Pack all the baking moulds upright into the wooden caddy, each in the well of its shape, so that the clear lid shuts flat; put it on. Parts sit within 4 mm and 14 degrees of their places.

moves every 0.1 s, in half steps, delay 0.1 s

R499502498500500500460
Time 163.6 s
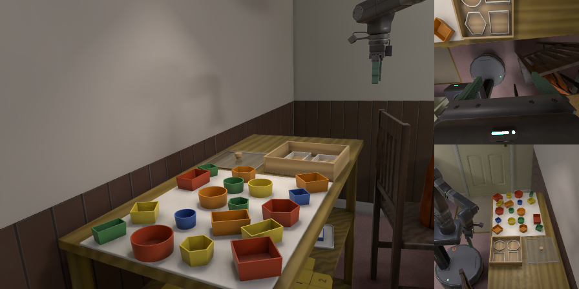C513 R641524557500600500548500588110e659438471

R492502497500500500460
R482502492500500500460
R461500484
R435500475500500500460
R414502466
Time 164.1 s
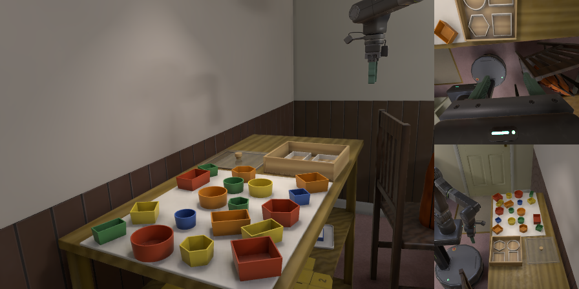C513 R635524555500600500548500588063e658437470

R404502462
R399502460
R399502460
R400502462
R400502462
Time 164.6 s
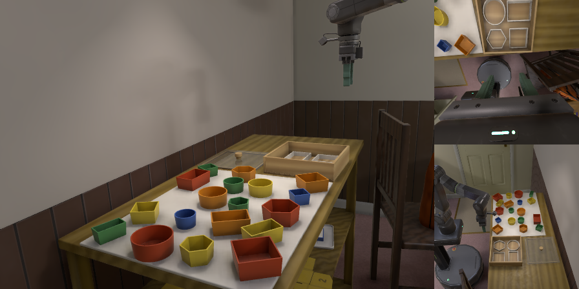C513 R611524546501600500548500588056e652438468

R407502465
R422502470
R445502477
R464502487
R482502492
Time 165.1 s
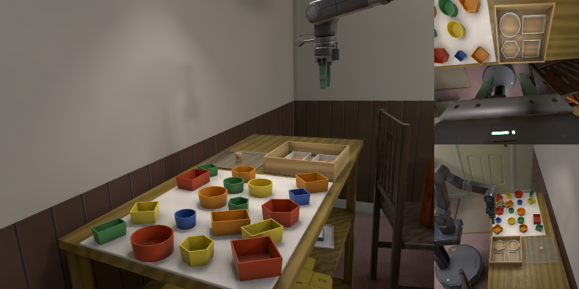C513 R589524537501600500548500588056e644439468

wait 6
R502502499
hold
hold
hold
B502503499
B506511498
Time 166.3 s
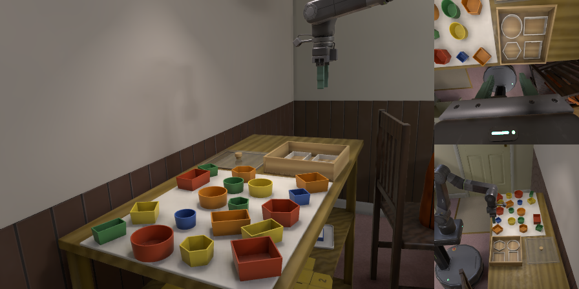C513 R587524537500600500548500588056e643440468

B512522496
B518533494
B523542493
B527549491
B529553490
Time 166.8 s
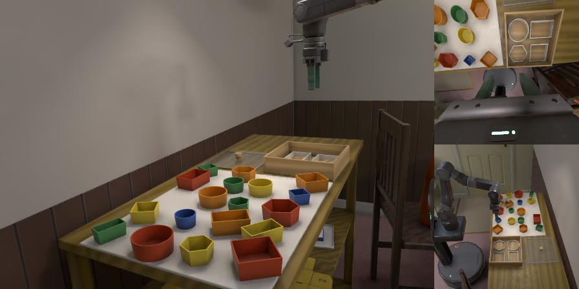C513 R578524531500600500549500587056e631440461

R499502498 B531556490
B531557490
B531555490
B528551490
B525544492
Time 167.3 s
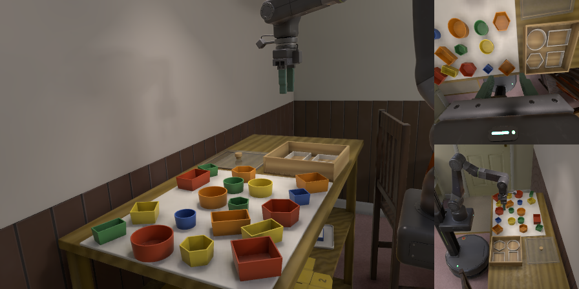C513 R550524516500600500552500585056e603440445

B520537493
B515528495
B509517497
hold
hold
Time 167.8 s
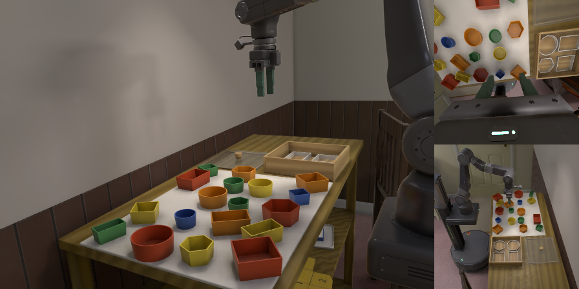C513 R535524507500600500554500584056e586440436

hold
hold
hold
R502508490500506500492
R502518477500512500500
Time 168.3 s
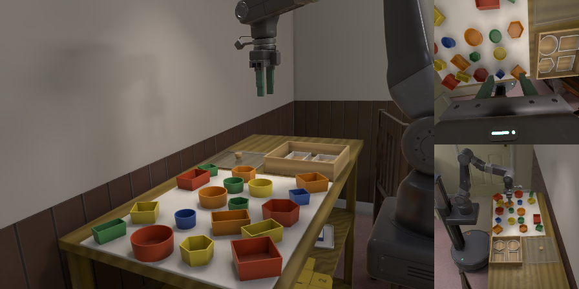C513 R535525508500600500555500584056e586440436

R501532457500516500500
R500544439500520500500
R500556426500522500500
R501562419500520500500
R502566416500520500500
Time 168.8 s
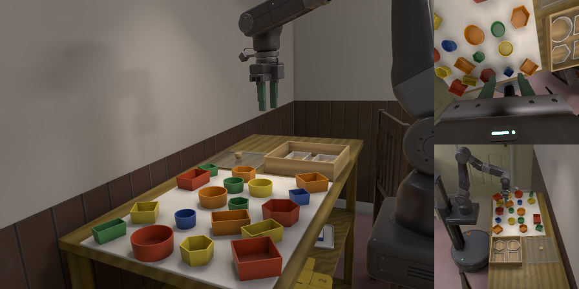C513 R535535493500600500568500573048e589438430

R503566418500522500500
R501568419500522500500
R500572421498522501500
R501574423498522501500
R502576425500520500500
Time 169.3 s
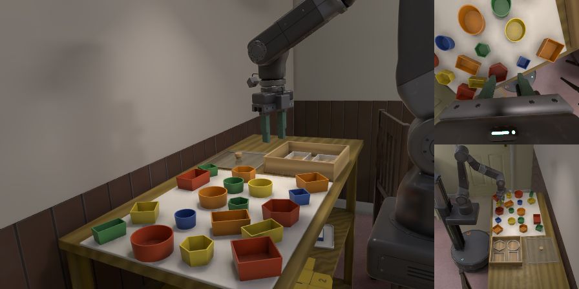C513 R535554471500600500582500558048e589437424

R500578430500520500500
R500580439499522503500
R501574454499522503500
R501564468500520500500
R501546484500516500500
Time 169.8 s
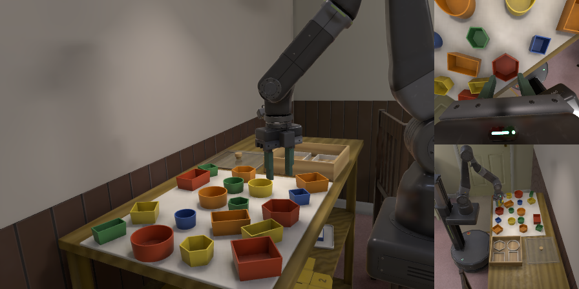C513 R535572456500600500591500542048e579439424

R501530493498510501500
R502514499498506501500
R500506500500502500500
hold
hold
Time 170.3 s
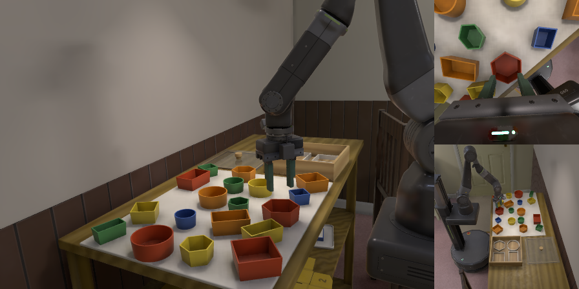C513 R535579454500600500594500534048e573442425

R501504502
R500512504
R500534504
R501552502
R500550500
R500534500
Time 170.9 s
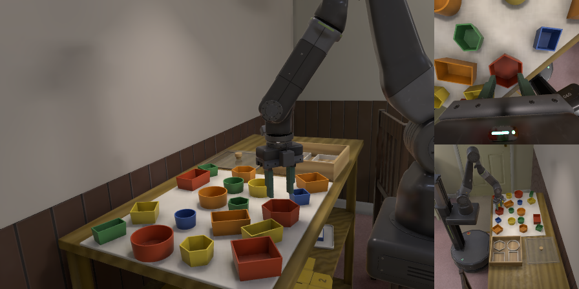C513 R535584455500600500594500534048e566444428

R500516500
R502506499
hold
hold
R500512500500498500500
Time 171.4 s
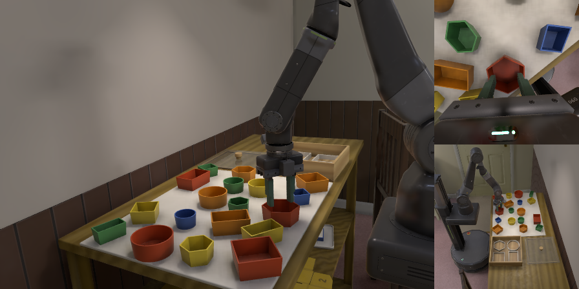C513 R535590455500600500594500534048e562447429

R500524500
R500528500
R500526500
R500520500
R502514499500500500512
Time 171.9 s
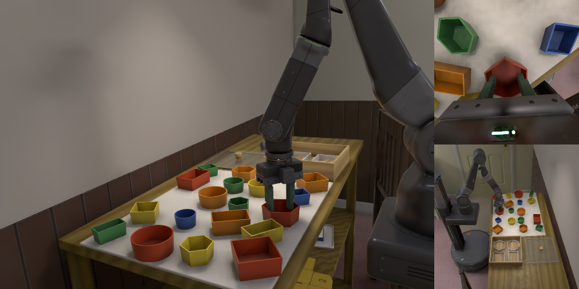C513 R535595455500600500594500535048e557450431

hold
hold
R500502500
hold
hold
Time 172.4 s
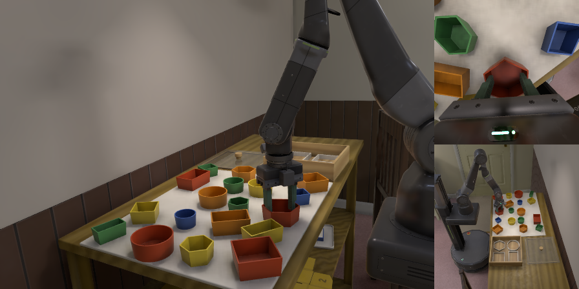C513 R535596455500600500594500535058e555451431

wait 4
R500490500
R501472502
R504448503
R506432508
R519436533
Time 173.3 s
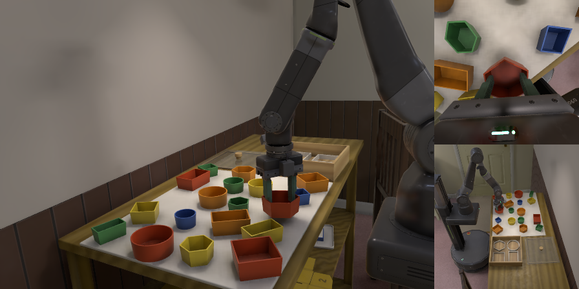C513 R536588455500600500594500535058e561447429

R535450560500498500500
R547466584500496500500
R555478593500496500500
R555490600500496500500
R557496599502496499500
